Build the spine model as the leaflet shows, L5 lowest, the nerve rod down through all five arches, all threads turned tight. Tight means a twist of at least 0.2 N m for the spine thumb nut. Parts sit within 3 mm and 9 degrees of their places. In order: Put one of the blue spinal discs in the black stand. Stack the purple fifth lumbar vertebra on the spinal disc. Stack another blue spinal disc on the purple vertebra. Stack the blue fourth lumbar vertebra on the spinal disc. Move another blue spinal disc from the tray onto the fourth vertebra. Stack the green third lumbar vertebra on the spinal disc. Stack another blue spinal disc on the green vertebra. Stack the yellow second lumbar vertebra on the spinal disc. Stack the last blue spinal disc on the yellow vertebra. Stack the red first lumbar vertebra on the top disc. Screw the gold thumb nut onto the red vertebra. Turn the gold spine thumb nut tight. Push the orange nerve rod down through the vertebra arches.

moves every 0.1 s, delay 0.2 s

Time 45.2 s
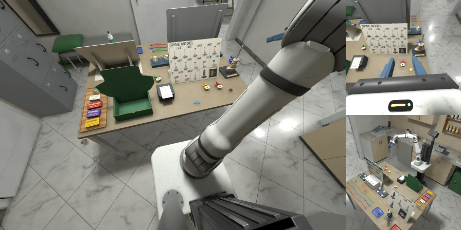C560 R615568391475563574595501532047e556516293 E487559

hold
B500500504
B500500511
B500500522
R499500500 B500500535
B500500547
R498500501 B500500559
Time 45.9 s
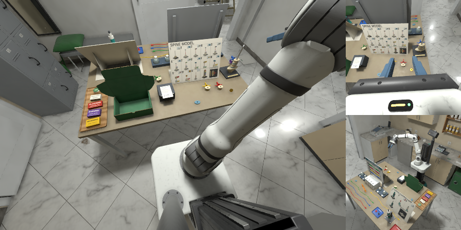C560 R615568391475563574595501532047e556516293 E487559

B500500570
B500500580
B500500588
R500500500 B500501598
B500501607
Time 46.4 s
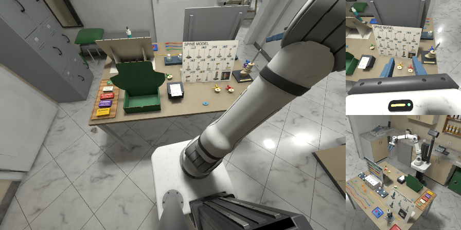C560 R614568391475563574595501532047e556516293 E487559

R498500501 B500501615
B499501621
B500502625
B500501625
B498499626
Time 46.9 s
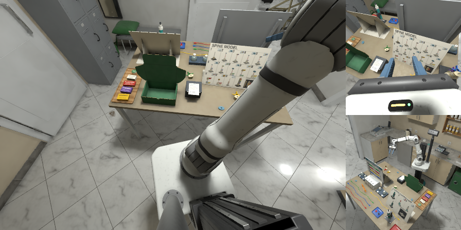C560 R614568392474563574595501532047e555516294 E487559

B499502626
B502506623
B500502620
B499501617
B503507605
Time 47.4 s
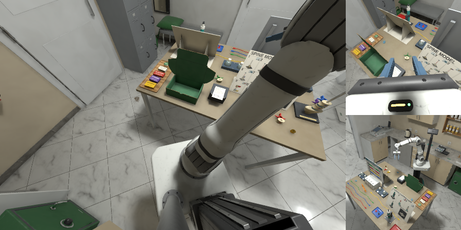C560 R614568391475563574595500532047e557516292 E487559

B500504596
B497501592
B498506581
R495499502 B498507575
B496505570
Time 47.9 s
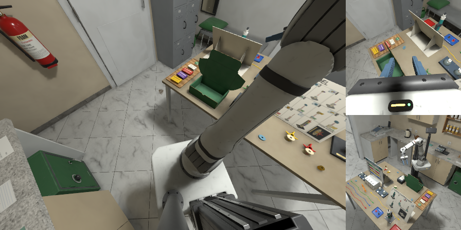C560 R613569392475563574595501532047e554516294 E487559

B498507563
B499509550
R495499502 B497507539
B497507530
R503500498
